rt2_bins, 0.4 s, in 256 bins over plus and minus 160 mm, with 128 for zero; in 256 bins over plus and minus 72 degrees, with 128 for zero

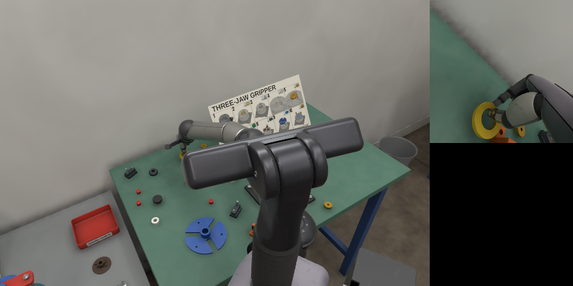R 612 -490 889, 0 0 -100, 77 -64 0, 0, tips 13 29 104, 14 46 105, 5 37 54, -9 35 49. Base. Camera -16 245 1721, 42 -65 -64, -86 -50 -5

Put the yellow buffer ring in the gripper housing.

0 128 129 136 128 128 127 255 128 128 128 128 128 128 128 128 127 128 128 128 128 128 128
